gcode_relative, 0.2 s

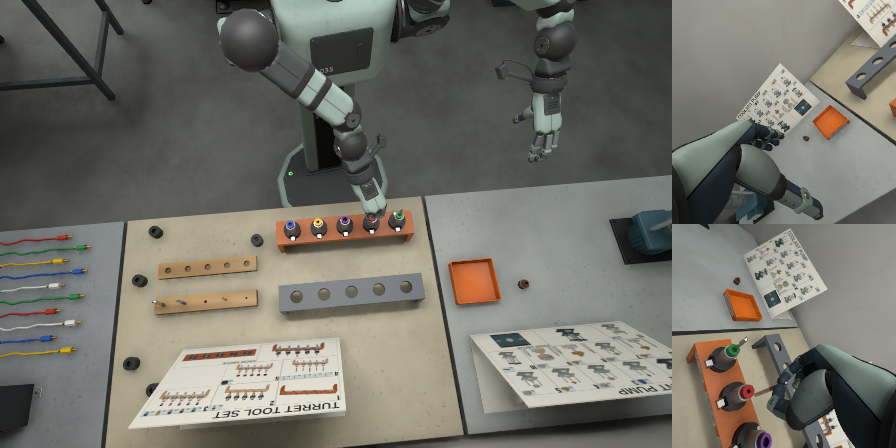R 461 3 210, 0 0 -100, 96 29 0, 0, tips 15 30 90, 16 44 92, 5 37 57, -9 35 51. L 429 347 354, 0 0 -100, -100 0 0, 81, tips 13 10 103, 18 -89 104, 3 -89 105, -11 -90 102. Base. Camera 785 -162 1087, -33 7 -94, 23 97 0

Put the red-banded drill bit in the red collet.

T1 G91 G1 X-1.1 Y4.2 Z-8.7
